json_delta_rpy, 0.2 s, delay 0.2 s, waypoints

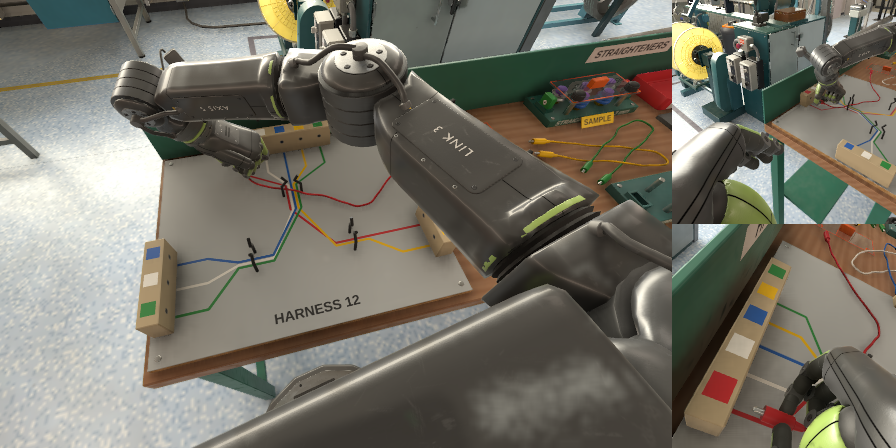R 553 -23 36, 23 7 -97, -26 -96 -13, 1, tips 18 35 106, 19 56 108, 6 45 63, -10 43 55, -22 42 50. L 395 457 259, -34 -51 -79, -77 64 -8, 96, tips 15 12 123, 21 -106 124, 4 -106 125, -13 -107 122, -28 -104 102. Base. Head -23 57. Camera 88 -23 479, 51 -22 -84, -39 -92 0

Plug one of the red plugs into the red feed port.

{"right": {"position": {"x": 1.8, "y": -0.8, "z": 0.0}, "rotation": {"roll": -0.4, "pitch": 0.0, "yaw": -0.1}, "grip": 0.00, "thumb": {"thumb_x": 2.0, "thumb_y": 17.8, "thumb_z": -10.7}, "index": {"index_x": 2.7, "index_y": -15.5, "index_z": -10.5}, "middle": {"middle_x": 0.0, "middle_y": 0.0, "middle_z": -0.8}, "ring": {"ring_x": -0.1, "ring_y": 0.0, "ring_z": 0.0}, "little": {"little_x": 0.3, "little_y": 0.0, "little_z": 0.1}}, "left": {"position": {"x": 0.1, "y": -0.1, "z": -1.1}, "rotation": {"roll": 0.0, "pitch": 0.1, "yaw": 0.0}}, "base": {"forward": 0.3, "left": 0.8, "turn_left": 0.0}, "head": {"pan": 1.0, "tilt": -0.3}}
